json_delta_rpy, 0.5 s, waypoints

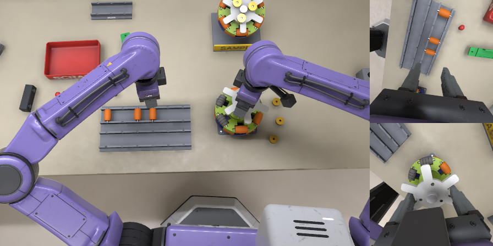R 459 -18 146, 0 0 -100, 91 -42 0, 82. L 455 238 163, -1 1 -100, 97 23 -1, 47. Base. Camera 142 132 963, 29 1 -96, 5 -100 0

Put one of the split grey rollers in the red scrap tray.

{"right": {"position": {"x": 13.9, "y": -174.0, "z": 22.2}, "grip": 0.79}, "left": {"position": {"x": 25.5, "y": -203.3, "z": -20.2}, "rotation": {"roll": -0.4, "pitch": -0.2, "yaw": 14.8}}, "base": {"forward": 0.1, "left": 0.0, "turn_left": 0.0}}
